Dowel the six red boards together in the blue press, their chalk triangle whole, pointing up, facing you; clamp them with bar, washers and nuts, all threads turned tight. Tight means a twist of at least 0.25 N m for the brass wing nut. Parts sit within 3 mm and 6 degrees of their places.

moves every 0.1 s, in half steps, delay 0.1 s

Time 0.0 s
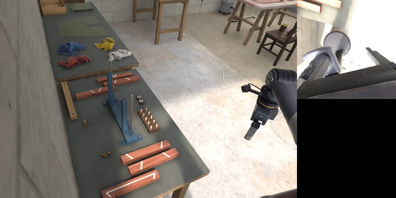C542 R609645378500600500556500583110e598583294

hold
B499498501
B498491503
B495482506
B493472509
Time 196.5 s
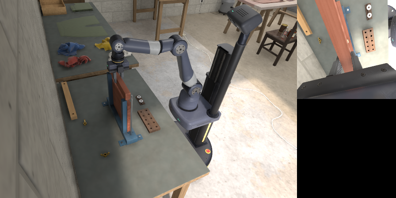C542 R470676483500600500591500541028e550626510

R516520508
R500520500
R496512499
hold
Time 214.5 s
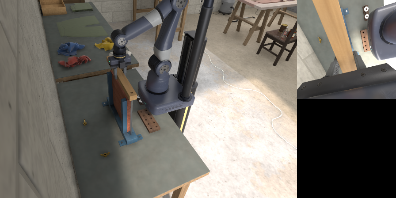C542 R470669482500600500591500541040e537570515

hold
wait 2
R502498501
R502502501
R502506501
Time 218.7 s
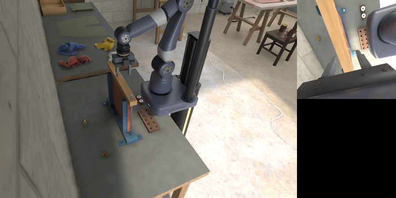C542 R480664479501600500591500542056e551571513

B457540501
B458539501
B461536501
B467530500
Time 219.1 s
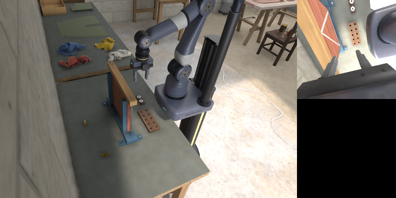C542 R504664471500600500591500542056e574571505

B476521500
B487512500
hold
hold
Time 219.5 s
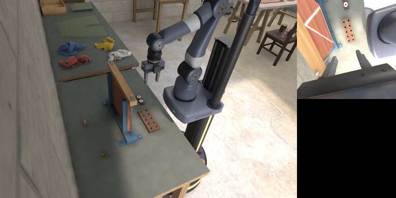C542 R513664468500600500591500542056e583571503

hold
hold
R497508508500500500486
R492520516501500498500
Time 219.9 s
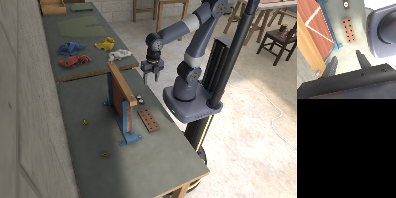C542 R512665469500600500591500542054e582570502

R488536530
R482552543502502497500
R478568560502502494500
R475582572
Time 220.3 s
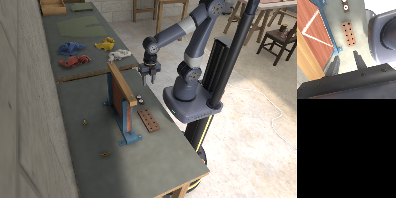C542 R509676478503600501591497542042e574570498

R476588580501500498500
R477590583501500498500
R479590584501500498500
R482592586501500498500
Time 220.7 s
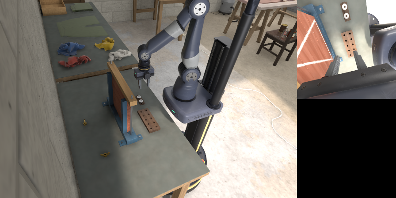C542 R503696496506600500591495541042e554571496

R485592586500500500500
R485592586
R485592588501500503500
R485592588499500504500
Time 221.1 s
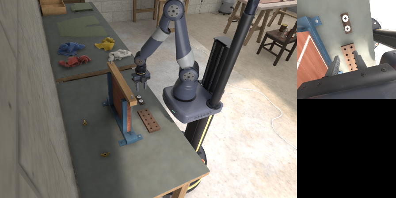C542 R500716514506600499591495541042e530579506

R489594586499500504500
R490592582501500506500
R491588576503500507500
R495582566503498507500
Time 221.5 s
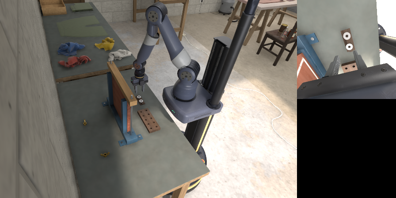C542 R498736532502600499591498541042e514594524

R498570547
R497554527502500504500
R498536511
R499520504
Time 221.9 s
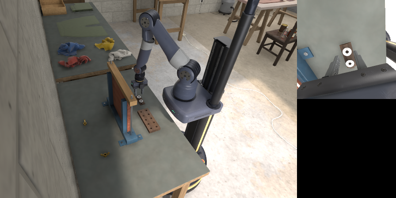C542 R498749539500600500591500541042e507605533

R500508500
hold
hold
hold
hold
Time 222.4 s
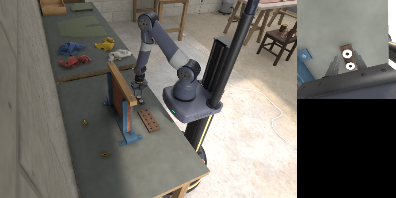C542 R498750539500600500591500541042e506606534

R502502501
R502508501
R504514501
R504518501
R503516499
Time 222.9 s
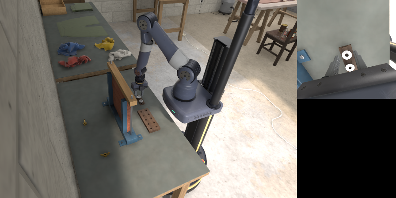C542 R499753539500600500591500541042e505609535

R500512500
hold
hold
hold
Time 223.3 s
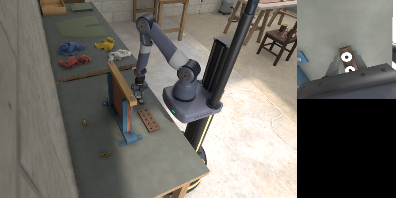C542 R499754539500600500591500541042e504611535

hold
R503500499500500500460
R503500499500500500460
R500498500500500500462
R500498500
hold
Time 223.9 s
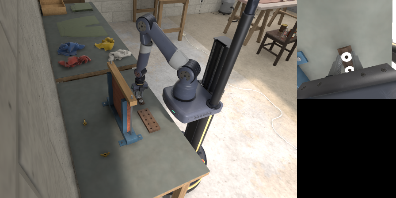C542 R499754539500600500591500541029e504610535

R501494498
R500486500
R498470499500498500500
R494452498498494499500
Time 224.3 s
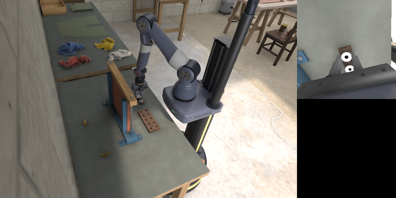C542 R498752539500600500591500542029e506607534

R482428495498484496500
R468408491498476496500
R460394488498472496500
R456384488498470496500
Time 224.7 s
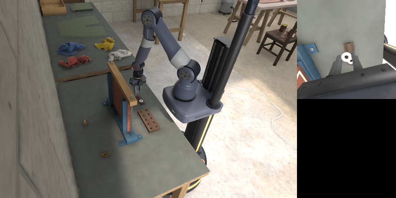C542 R493736538502600499585499553029e515593525

R454380487498468496500
R455382485497468498500
R455384485498470499500
R453382484500470500500
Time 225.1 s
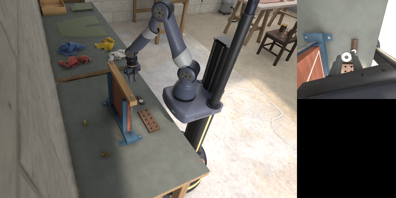C542 R483710535504600498570499572029e529581514

R454382482500470500500
R453382481499470502500
R449384479499470502500
R444388476501468503500
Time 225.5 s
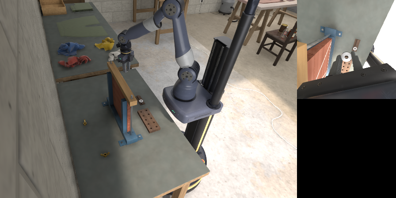C542 R473684531503600499552499585029e538576507

R432400472499466504500
R423418471499468504500
R425452475501472503500
R436484477501476503500
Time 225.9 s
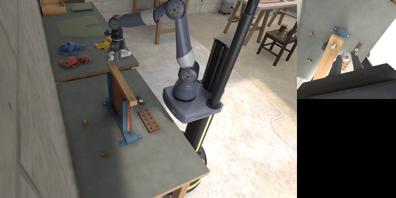C542 R458664525501600500530500595029e535577505

R463506488
R488512497499496502500
hold
R502502501
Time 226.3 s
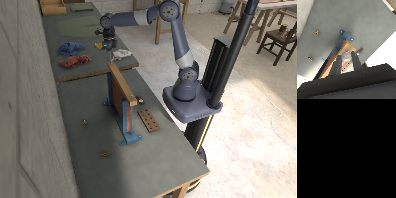C542 R452665522500600500522500598029e531579505

hold
hold
R502502501
R502506501
R502508501
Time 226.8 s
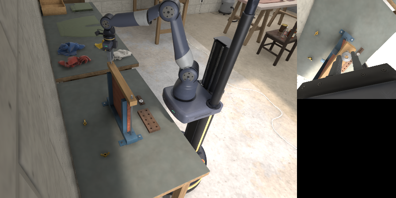C542 R452666522500600500522500598029e531579505

R501510503
R502510504
R502510501
R503510499
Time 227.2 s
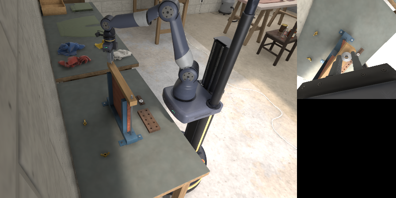C542 R452668523500600500522500598029e530579505

R503512499
R502512501
R500510500
R500510500
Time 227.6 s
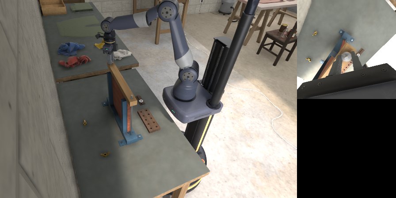C542 R452671523500600500522500597029e529579505

R503510499
R502506501
hold
hold
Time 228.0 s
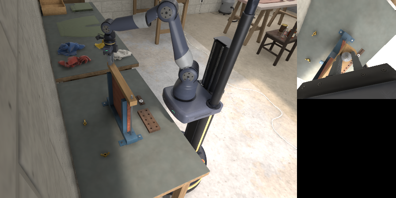C542 R452672523500600500522500597029e528580506

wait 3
R503498499
hold
hold
R503500499
hold
R503500499500500500516
hold
hold
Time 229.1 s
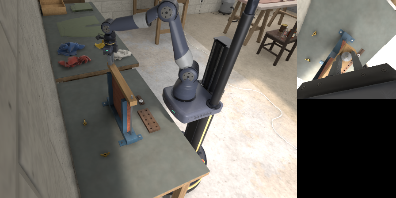C542 R452672523500600500522500597038e529580505

hold
R500496500
R500484500
R502470501
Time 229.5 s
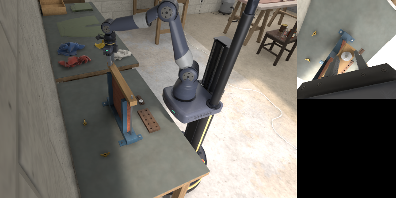C542 R452672523500600500522500597045e529579505

R502450501
R503436499
R503444499
R500462500
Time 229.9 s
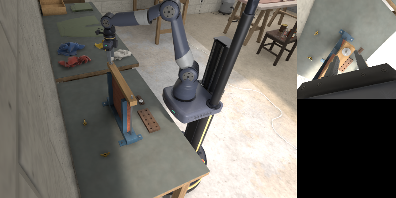C542 R452660523500600500522500598045e533578505

R500480500
hold
hold
hold
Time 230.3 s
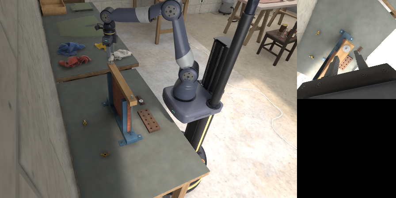C542 R452657523500600500522500598045e533577504

B496502500
B486507500
R504498501 B475512500
B472513500
B481509500
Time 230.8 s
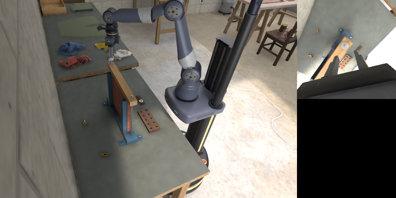C542 R460657523500600500522500598045e543577504

hold
hold
hold
hold
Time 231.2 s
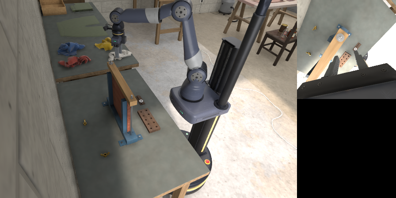C542 R463657523500600500522500598045e545577504

hold
R506510502500504500505
R514524504501508498500
R525546509499512497500
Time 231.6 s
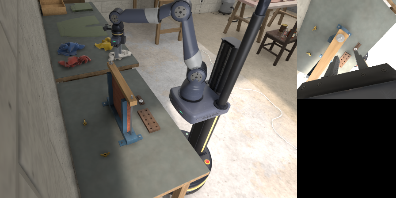C542 R464659523500600500524500597050e545577504

R534566510499518497500
R543588511499526497500
R550604511501532496500
R551614510499532497500
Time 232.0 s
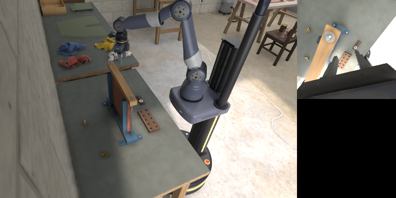C542 R472675525503600499539500592050e544578506

R551616507501532498500
R551618507500534500500
R552618505500536500500
R550616504502534501500
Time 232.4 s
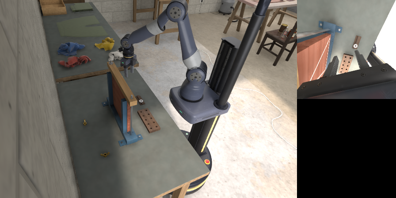C542 R483701527504600498561499579050e537582510

R551616502502534501500
R553616503502534501500
R553612503501534503500
R548604500502534504500
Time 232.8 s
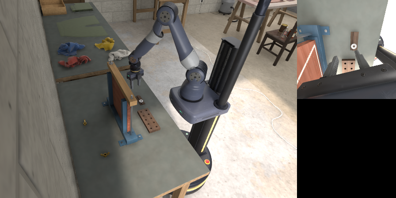C542 R494726528503600499579498561050e525592517

R545598501502532504500
R533582500502524504500
R519560500502514504500
R508538498
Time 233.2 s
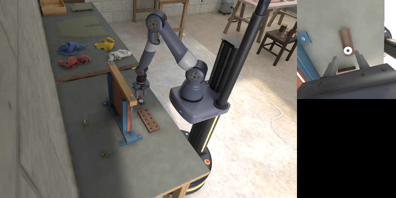C542 R502746528500600499590500543050e515604523

R504522498500502500500
R500508500
R502502501
hold
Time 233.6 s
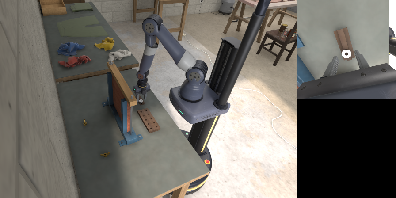C542 R503750528500600500591500541050e513607524

hold
R500502500
R500506500
R500512500
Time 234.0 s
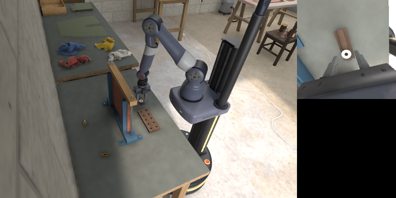C542 R503751528500600500591500541050e512608524

R500516500
R500514500
R500510500
hold
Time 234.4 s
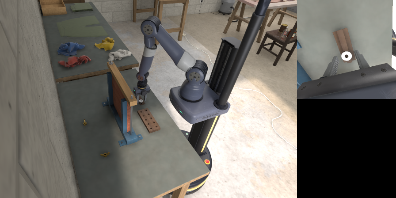C542 R503754528500600500591500541050e510610525

hold
hold
R503500499500500500460
R502500501500500500460
R502500501500500500460
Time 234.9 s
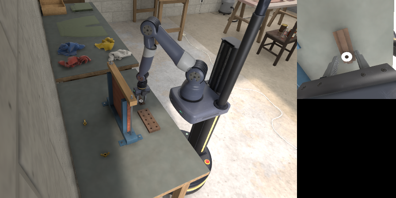C542 R503755528500600500591500541041e510611525

R500498500500500500463
hold
hold
R501498498
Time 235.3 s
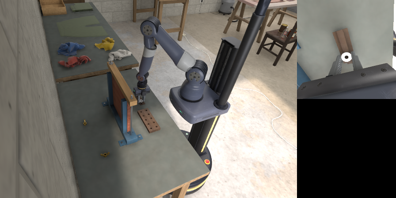C542 R503754528500600500591500541029e510611525

R501494498
R501482498
R501468498500498500500
R498452484498488499500
R494436465498474496500
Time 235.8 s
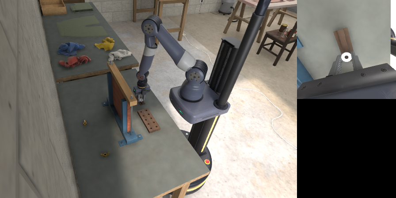C542 R503749527500600500590500543029e514604522

R490424446499464494500
R489412433499458494500
R489404426498454496500
R490402420496452495500
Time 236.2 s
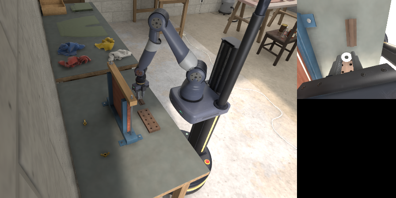C542 R500732515504600499575497566029e525590507

R490402417496452495500
R490402417497452498500
R492402418497452498500
R493402416497452498500
